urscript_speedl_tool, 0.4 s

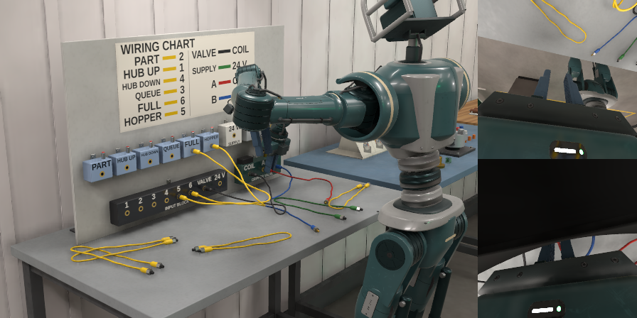R 107 646 2263, -20 96 18, 68 0 73, 12. L 66 444 1740, 20 96 -18, 68 0 73, 28. Base. Camera 723, 0 26 97, 100 1 0

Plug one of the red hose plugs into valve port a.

speedl(in_tool([0.006, 0.000, 0.001, 0.00, 0.00, 0.00]), a=5) # right
rq_move(254) # right
speedl(in_tool([0.000, 0.000, 0.000, 0.00, 0.00, 0.00]), a=5) # left
rq_move(191) # left
set_base([0.000, 0.000, 0.000])
